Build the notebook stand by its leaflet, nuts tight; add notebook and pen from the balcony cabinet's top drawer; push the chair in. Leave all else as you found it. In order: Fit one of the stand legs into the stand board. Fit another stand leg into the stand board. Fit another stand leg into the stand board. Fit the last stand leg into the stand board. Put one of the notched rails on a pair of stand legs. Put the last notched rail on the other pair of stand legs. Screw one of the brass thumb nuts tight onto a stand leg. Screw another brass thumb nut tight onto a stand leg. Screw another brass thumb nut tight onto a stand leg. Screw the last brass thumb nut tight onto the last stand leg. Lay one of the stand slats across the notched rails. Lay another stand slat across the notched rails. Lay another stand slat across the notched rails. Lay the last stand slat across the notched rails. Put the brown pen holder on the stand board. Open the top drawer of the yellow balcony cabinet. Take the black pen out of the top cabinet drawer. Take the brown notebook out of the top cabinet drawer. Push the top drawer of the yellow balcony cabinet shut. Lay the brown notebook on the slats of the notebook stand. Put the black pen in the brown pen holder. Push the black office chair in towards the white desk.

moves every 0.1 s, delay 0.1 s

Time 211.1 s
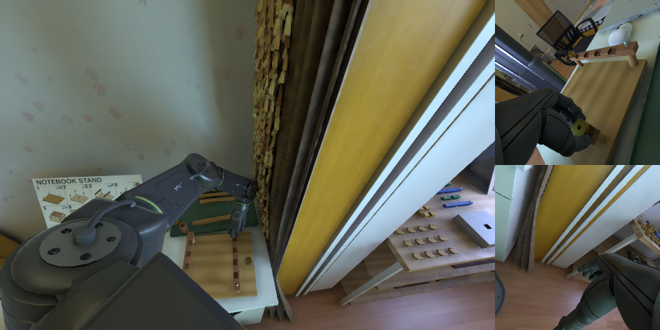C545 R578720230497600491531510595081t513490603i518589604m503590605r489590602l476588586e570617164 L486694350500600500536500593018t512477604i520446605m504446605r492464547l482465543e466595334 E535545

L499499499501457500500t500502500i500498500m500499500
L499500499501442500500t500502500i500498500m500498500
L499500500500433500500t501505500i500495500m500494500r500500501l500500501
L499499500500428499500i500495500m500493500l500501503
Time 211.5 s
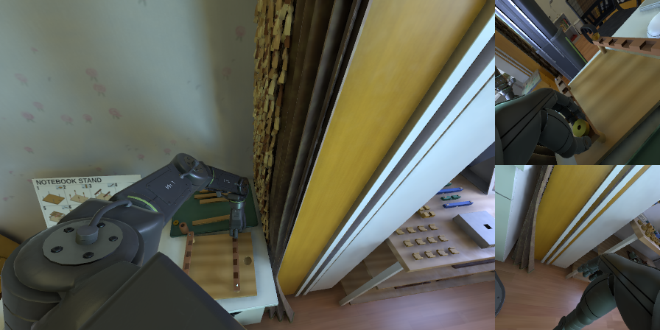C545 R578720230497600491531510595081t513490603i518589604m503590605r489590602l476588586e570617164 L486694350499600501492499600023t512479604i520444605m504444605r492465547l482465543e459595334 E535545

L499498500500426499500t501503500m501495500r500501505
L499498499500425499500m501497500r500501503l501501505
L499498499500425499500e444486491
L499498499500425499500r499499503l500501503
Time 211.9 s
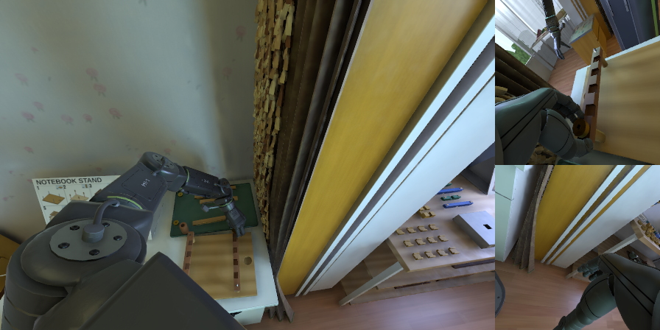C545 R578720230497600491531510595081t513490603i518589604m503590605r489590602l476588586e570617164 L487694350499600501424499564032t513483604i520439605m505438605r492466551l482467547e442593333 E535545

L499498499500426499500i499499500
L499498499500428499500m500501500r500500503
L498498499500430499500r500500502
L498499499501432499500l501500501
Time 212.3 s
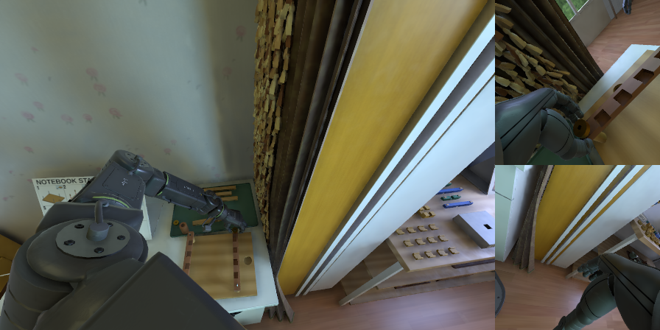C545 R578720230497600491531510595081t513490603i518589604m503590605r489590602l476588586e570617164 L487694350499600500400499491032t513483604i520438605m505438605r492466554l482467549e429589330 E535545

L498499498501432499500r500500501
L498499498501431500500
L499499498501429500500
L499499498501429500500e512526490
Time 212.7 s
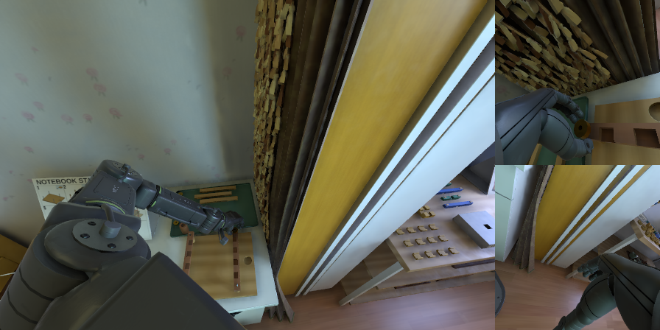C545 R578720230497600491531510595081t513490603i518589604m503590605r489590602l476588586e571617164 L487694350500600500432500427032t513483604i519438605m505439605r492466555l482467550e423592325 E535545

L499499497501429500500
L499499497501431501500
L500500497500439501500e527527494
L500500496500451501500
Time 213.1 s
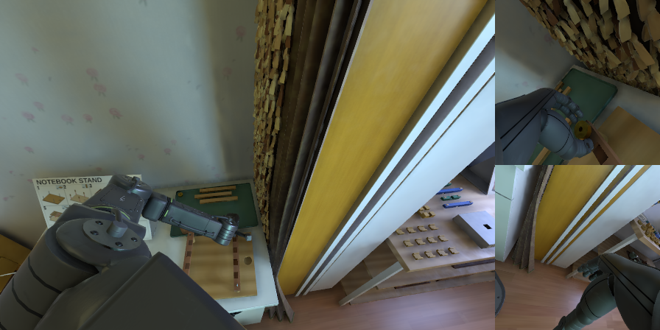C545 R578720230497600491531510595081t513490603i518589604m503590605r489590602l476588586e570618164 L487694350501600500501500400032t513483604i519438605m505439605r492466555l482467550e427600322 E535545

L500499497500469501500
hold
hold
L499500499
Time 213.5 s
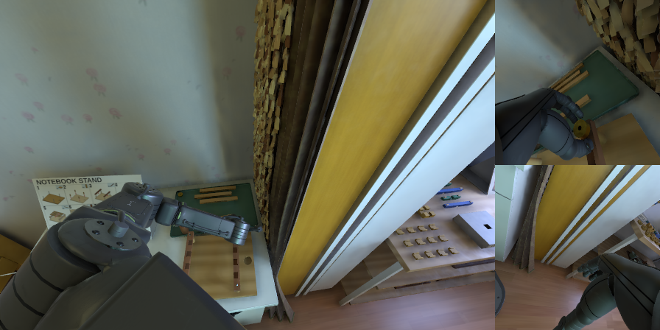C545 R578720230497600491531510595081t513490603i518589604m503590605r489590602l476588586e570617164 L486693350500600500535500406032t513483604i519438605m505439605r492466555l482467550e433606321 E535545

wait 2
Lt500498500i500501500m500503500
L499499499500502500500t500492500i500507500m500505500
L499499499500503500500t500490500i500510500
L499499499500504500500t500497500i500506500m500505500
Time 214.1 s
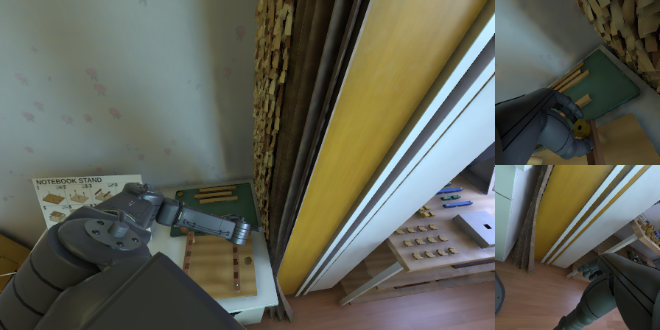C545 R578720230497600491531510595081t513490603i518589604m503590605r489590602l476588586e570617164 L486694350500600500535500406028t513481604i519440605m505441605r492466555l482467550e433606321 E535545

L499500499501504500500t500502500i500504500m500505500
L499500500501506500500t500500499i500501500m500501500
L500500499500514500500t500492498i500503499m500501499r500500499l500500499
L500500499500525500500t501485497i499506498m500504498r500500497l500500498
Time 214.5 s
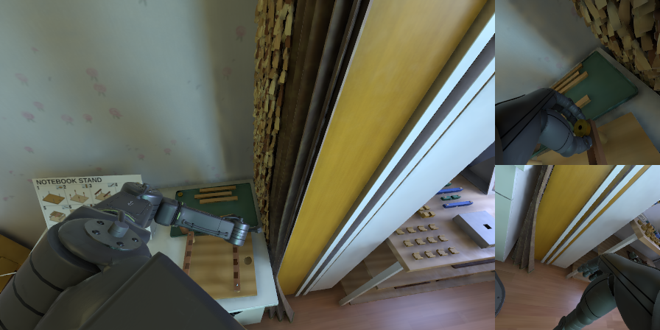C545 R578720230497600491531510595081t513490603i518589604m503590605r489590602l476588586e570617164 L486694350500600500531500405021t513479604i520446605m505446605r492466555l482467550e432606321 E535545

L500499499500538500500t501482495i499509497m500506497e482481506
L499499500500548500500l501500498
L499499500500554500500i499510497m499507497r500500498l501500498
L499499500500557500500t502484495r500500498
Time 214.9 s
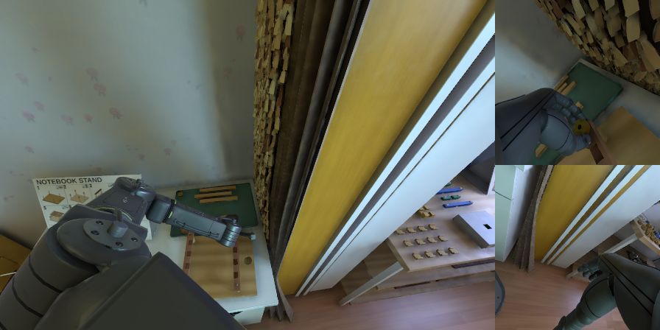C545 R578720231497600491531510595081t513490603i518589604m503590605r489590602l476588586e570617164 L487694350499600500498500400017t512476604i520446605m506447604r492466553l482467548e428601322 E535545

L500499499499559499500r500500498l500500498
L500499499499560499500t502483495m500505498r500500498l500500498
L499499499499560499500
L499499499500559500500r500500498l500500498
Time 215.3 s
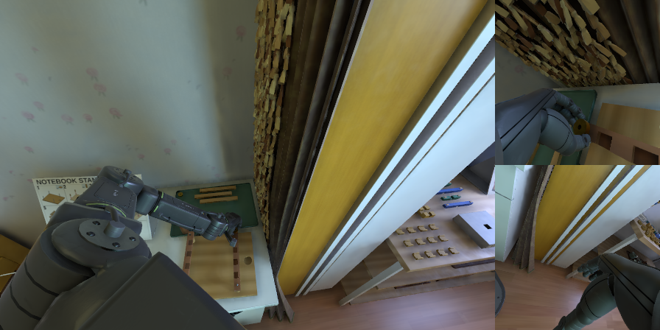C545 R578720231497600491531510595081t513490603i518589604m503590605r489590602l476588586e571617164 L487694350499600500440500420016t512476604i520446605m505448604r492466550l483467546e423594324 E535545

L499499499500558500500
L499499499500556500500
L499499499499556500500t503484495i498511497r500499499l500499499e521495514
L499499499499557500500
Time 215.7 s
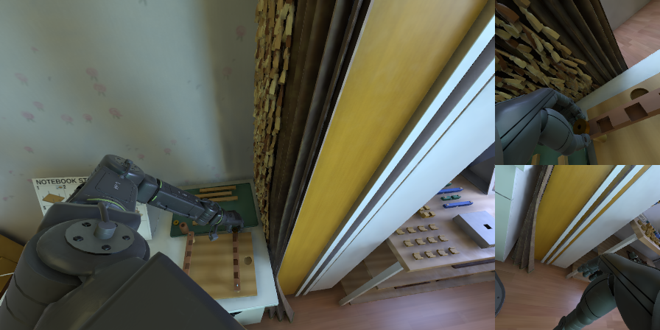C545 R578720230497600491531510595081t513490603i518589604m503590605r489590602l476588586e571617164 L487694350500600501404500471016t512475604i520446605m505447604r492466549l482467544e425590328 E535545

L499499499499560501500
L499500498500563501500
L499500498500566501500r499499499l500499499
L499500498499568501500
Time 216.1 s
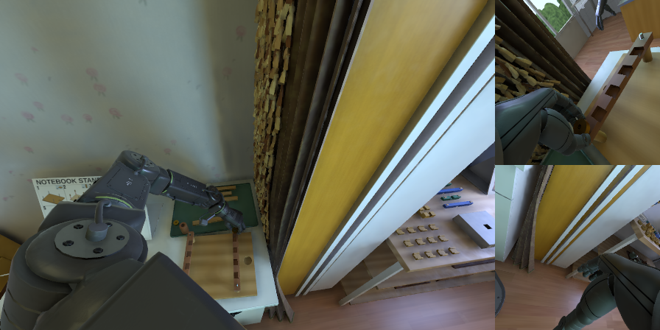C545 R578720230497600491531510595081t513490603i518589604m503590605r489590602l476588586e570617164 L487694350500600501406500534017t513475604i519446606m505447604r492465548l482466543e433591331 E535545

L499499499499570501500
L499499499499572501500
L499499499500573501500
L499499499500573501500
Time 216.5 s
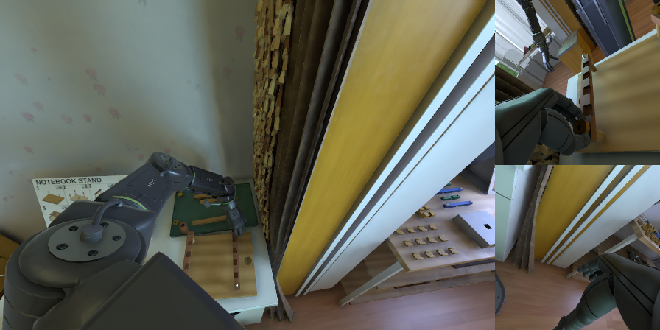C545 R578720230497600491531510595081t513490603i518589604m503590605r489590602l476588586e570617164 L486694350500600500455500589017t512476604i519446605m505447604r491464547l482465543e449594334 E535545

L498499499500564501500
L499499500500552501500t503485496i499510497m500504499l500499500
L498499500500533501500t502487496i499509497m500503499
Lt502489497i499508498m500502500
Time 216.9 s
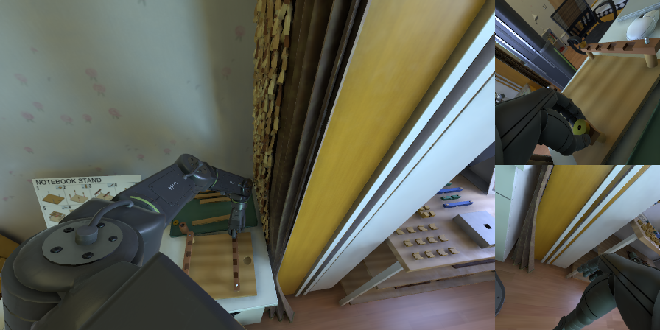C545 R578720230497600491531510595081t513490603i518589604m503590605r489590602l476588586e570617164 L486694350500600500525500597017t512476604i519446605m505447604r491464547l482465543e462596334 E535545

hold
L499500499t503487496i499508497m500503499
Lt503486496i499510497m500505498
L499500499500500500500t503484495
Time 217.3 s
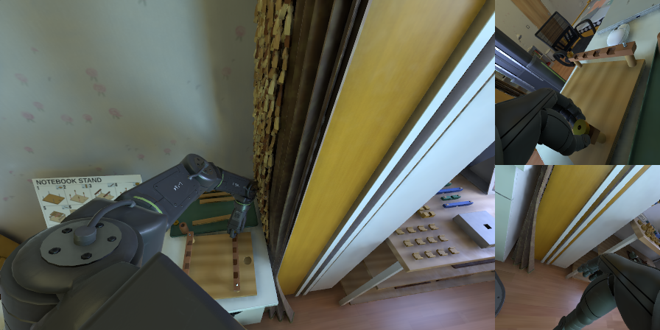C545 R578720230497600491531510595081t513490603i518589604m503590605r489590602l476588586e570617164 L486694350500600500539500592017t512476604i519446606m505447605r491464547l481465543e465596334 E535545

Lt503483495i499511497m500506498
Lm500505498
L499500499500499500500t502487496i499508497m500504498
L499500499500497500500t501496499i499503499m500501500
L499500499500493500500t500501500i500499500m500499500
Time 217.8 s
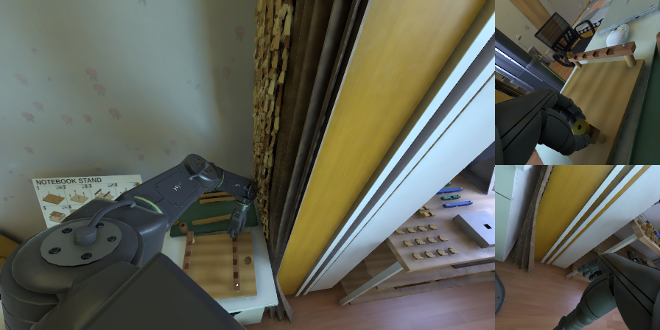C545 R578720230497600491531510595081t513490603i518589604m503590605r489590602l476588586e570617164 L486694350500600500540500592017t512476604i520446606m505447604r491464547l481465543e465596334 E535545

L499499499500484500500t500501500i500498500m500498500
L499499499500473500500t500502500i500498500m500498500
L499500500500457500500t501502500i500497500m500497500e479499501
L499500500501442499500t501505500i500494500m500494500r500501501l500501501
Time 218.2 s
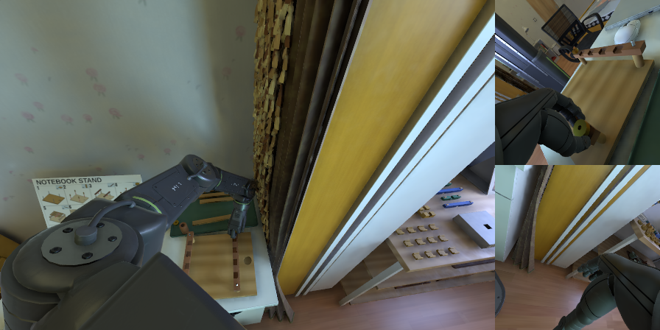C545 R578720230497600491531510595081t513490603i518589604m503590605r489590602l476588586e570617164 L486694350499600500527500596021t511478604i520444605m505445605r491464547l481465543e464596334 E535545

L499500499501432499500t501505500r500501504l501502502
L499499499500427499500t501503500r500501503l501503503
L499499500500425499500i500497500m501498501r500501506l501501504
L500498501500424499500
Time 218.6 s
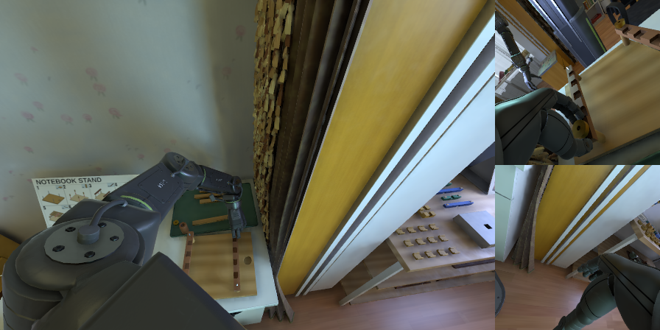C545 R578720230497600491531510595081t513490603i518589604m503590605r489590602l476588586e570617164 L486694349499600501464499593031t512483604i520439605m505440604r491465550l482467545e451594334 E535545

L500498501500424499500l500500503
L501499500500424499500m500499500r500500502
L500499500500425499500
L500498500501426498500l500500502
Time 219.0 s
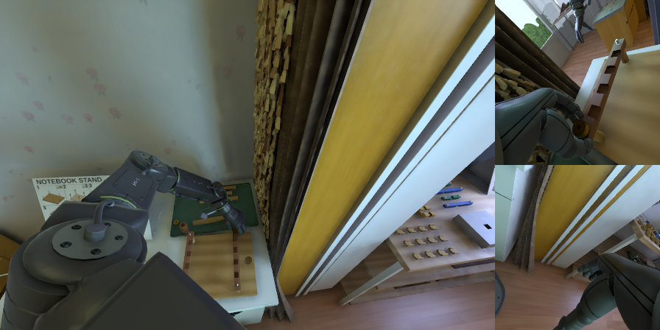C545 R578720230497600491531510595081t513490603i518589604m503590605r489590602l476588586e571617164 L487694350499600500408499539032t513483604i520438605m506438605r491466554l482467548e434591332 E535545

L498498499501429499500
L498498498501431499500
L498498498500432500500
L498499498500431500500
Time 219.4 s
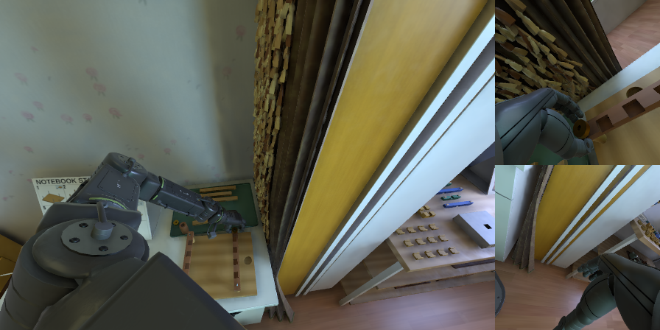C545 R578720230497600491531510595081t513490603i518589604m503590605r489590602l476588586e571617164 L487694350500600500407500463033t513483604i520438605m505438605r491466555l482467550e425590328 E535545

L498499499501431500500
L499499498501430500500
L499499498501429500500
L499499497501431500500e526530492
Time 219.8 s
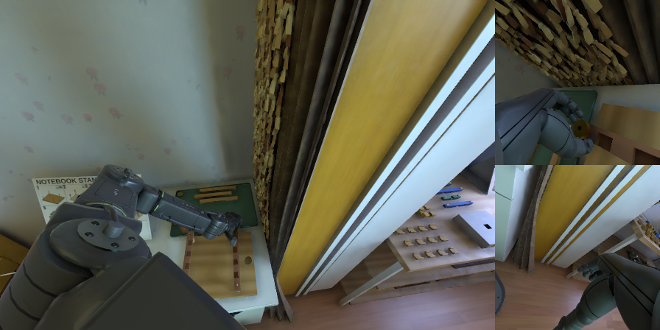C545 R578720230497600491531510595081t513490603i518589604m503590605r489590602l476588586e571617164 L487694350500600500456500410033t513483604i520438605m505438605r491466555l482467550e424596323 E535545

L499499497500439501500
L499499497500451501500
L499499498500468501500
L499500498
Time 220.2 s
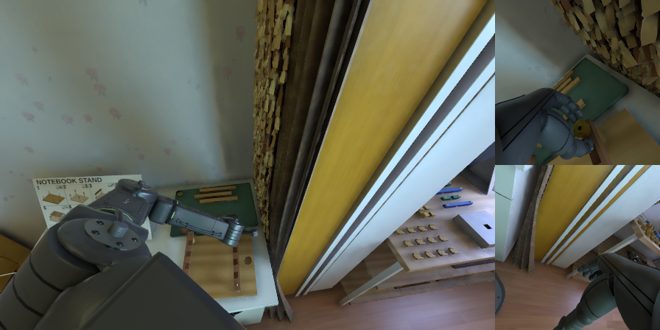C545 R578720230497600491531510595081t513490603i518589604m503590605r489590602l476588586e570617164 L486694350501600500521499402033t513483604i520438605m505438605r491466555l482467550e431604321 E535545

hold
hold
L500499499
hold
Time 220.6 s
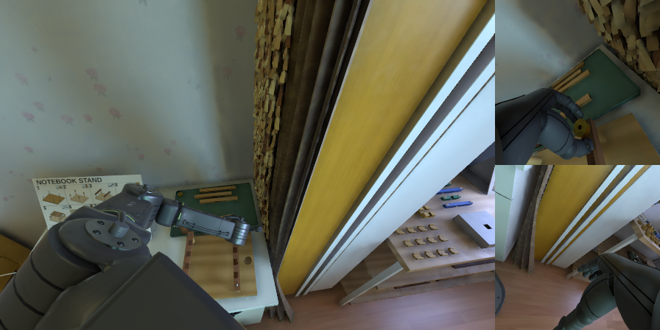C545 R578720231497600491531510595081t513490603i518589604m503590605r489590602l476588586e570618164 L486694350500600500536500407033t513483604i520438605m505438605r491466555l482467550e433606321 E535545

Lt500497500i500502500m500503500
L500499499500501500500t500492500i500508500m500508500
L500499499500502500500t500498500i500502500m500501500
L500499500500503500500t500493499i500503500m500503499r500500499l501500499
L500499500500504500500t500498500i500503500m500504500r500500501l501500500
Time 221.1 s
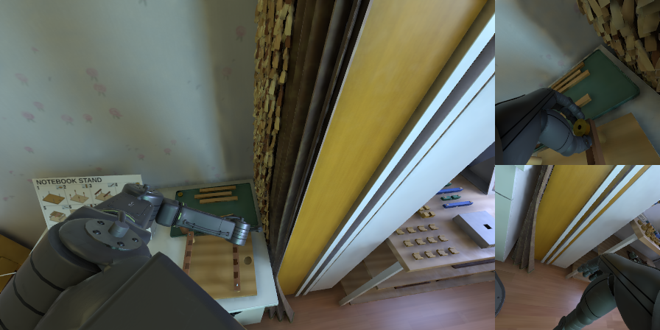C545 R578720230497600491531510595081t513490603i518589604m503590605r489590602l476588586e570618164 L486694350500600500535500406024t513479604i520442605m505442605r491466555l482467550e433606321 E535545

L499499500501504500500t500497500m500504500
L499499500501506500500t500502500i500505500m500504500r500500501
L499499499500515500500t500496499i500501499m500501499
L499500499500525500500t501489497i499503498m500503498r500500498l500500498
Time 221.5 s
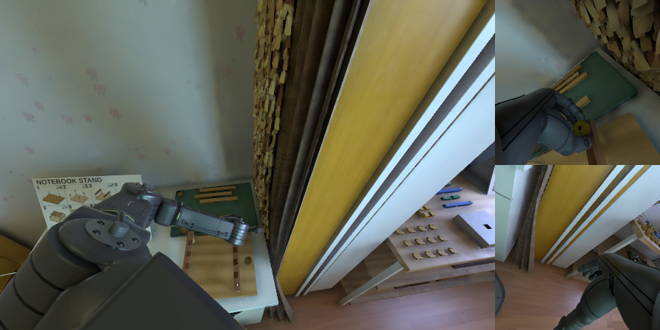C545 R578720231497600491531510595081t513490603i518589604m503590605r489590602l476588586e570618164 L486694350500600500530500404021t513479604i520445606m505446605r491466556l482467550e432606321 E535545

L499499499500538500500t502482495i499506498m500506498e482481506
L499499499500548500500t501482494i499507498r500500497
L499499499500554500500t501483495m500507498l501500498
L500499500500558500500i499508498r500500498
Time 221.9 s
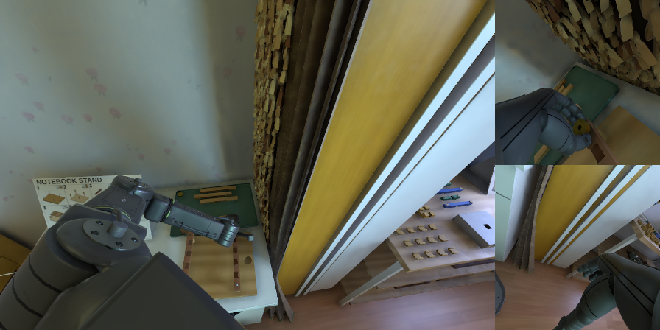C545 R578720231497600491531510595081t513490603i518589604m503590605r489590602l476588586e570617164 L487694350499600500490500400018t514476604i520445605m505446605r491466553l482467548e428601322 E535545

L500499500499559500500r500500498l501500498
L500499500499560500500r500500498l500500498
L499499499499560499500
L499499499500559499500t500483494i499507498r500500498l500500498
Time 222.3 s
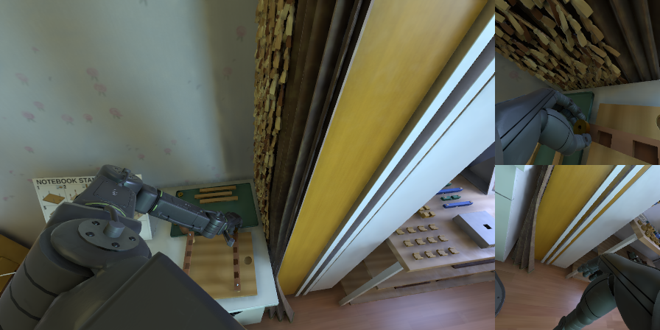C545 R578720231497600491531510595081t513490603i518589604m503590605r489590602l476588586e571617164 L487694350499600500433499425017t513476604i520446605m505446605r492466551l483467546e423594324 E535545

L499499499500558499500
L499499499500557500500
L500499500500556500500t500484495r500499498l500499499e522494515
L500499500499557500500
